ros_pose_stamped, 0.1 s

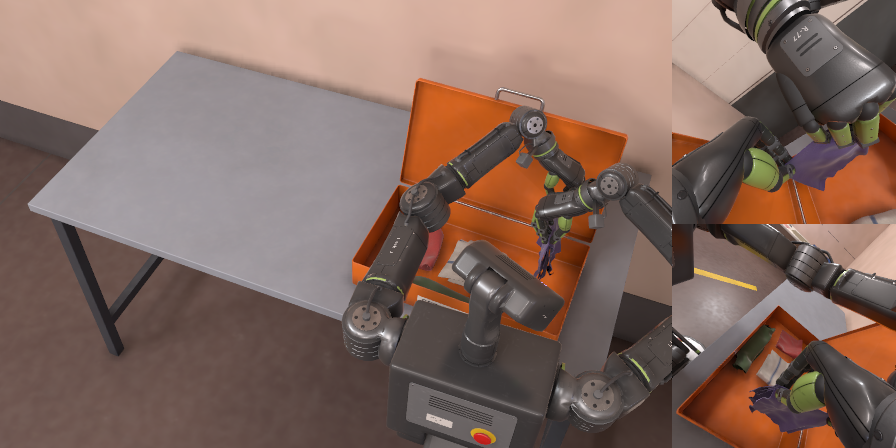R 429 -64 267, -3 -2 -100, 1 100 -2, 0, tips 11 36 124, 17 51 125, 3 52 126, -13 48 122, -28 49 110. L 545 -70 267, -7 -4 -100, 2 100 -4, 0, tips 15 -34 124, 17 -49 125, 4 -46 125, -13 -47 122, -28 -49 110. Base. Camera -776 -73 1562, 62 27 -74, 37 -93 -2
right_pose: {position: {x: 0.4288, y: -0.0643, z: 0.2674}, orientation: {x: -0.006, y: -1.000, z: 0.010, w: 0.013}}
right_gripper: {position: 0.0003}
right_thumb: {thumb_x: 0.0108, thumb_y: 0.0359, thumb_z: 0.1244}
right_index: {index_x: 0.0170, index_y: 0.0509, index_z: 0.1255}
right_middle: {middle_x: 0.0032, middle_y: 0.0516, middle_z: 0.1256}
right_ring: {ring_x: -0.0128, ring_y: 0.0478, ring_z: 0.1223}
right_little: {little_x: -0.0281, little_y: 0.0488, little_z: 0.1097}
left_pose: {position: {x: 0.5455, y: -0.0705, z: 0.2670}, orientation: {x: -0.012, y: -0.999, z: 0.022, w: 0.033}}
left_gripper: {position: 0.0000}
left_thumb: {thumb_x: 0.0152, thumb_y: -0.0339, thumb_z: 0.1241}
left_index: {index_x: 0.0174, index_y: -0.0486, index_z: 0.1247}
left_middle: {middle_x: 0.0037, middle_y: -0.0459, middle_z: 0.1253}
left_ring: {ring_x: -0.0126, ring_y: -0.0467, ring_z: 0.1218}
left_little: {little_x: -0.0279, little_y: -0.0492, little_z: 0.1095}
base: {forward: 0.0000, left: 0.0000, turn_left: 0.000}

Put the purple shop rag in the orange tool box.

right_pose: {position: {x: 0.4289, y: -0.0794, z: 0.2628}, orientation: {x: -0.013, y: -1.000, z: 0.018, w: 0.015}}
right_gripper: {position: 0.0000}
right_thumb: {thumb_x: 0.0172, thumb_y: 0.0608, thumb_z: 0.1150}
right_index: {index_x: 0.0192, index_y: 0.0364, index_z: 0.1200}
right_middle: {middle_x: 0.0043, middle_y: 0.0441, middle_z: 0.1216}
right_ring: {ring_x: -0.0125, ring_y: 0.0465, ring_z: 0.1217}
right_little: {little_x: -0.0276, little_y: 0.0492, little_z: 0.1096}
left_pose: {position: {x: 0.5458, y: -0.0855, z: 0.2623}, orientation: {x: -0.016, y: -0.999, z: 0.026, w: 0.032}}
left_thumb: {thumb_x: 0.0174, thumb_y: -0.0555, thumb_z: 0.1158}
left_index: {index_x: 0.0195, index_y: -0.0352, index_z: 0.1194}
left_middle: {middle_x: 0.0045, middle_y: -0.0408, middle_z: 0.1214}
left_ring: {ring_x: -0.0126, ring_y: -0.0466, ring_z: 0.1218}
left_little: {little_x: -0.0278, little_y: -0.0498, little_z: 0.1095}
base: {forward: 0.0000, left: 0.0001, turn_left: 0.000}
